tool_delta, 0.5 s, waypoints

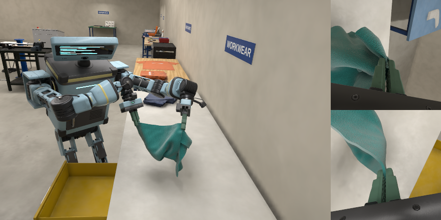R -117 530 1055, 35 86 -37, -74 0 -68, 3. L 109 493 961, -11 74 -66, -12 -67 -73, 5. Base. Camera 1614, 2 39 92, 100 -5 0

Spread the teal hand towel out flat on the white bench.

R505501492501499500501 L500505497501500500497 B500500500
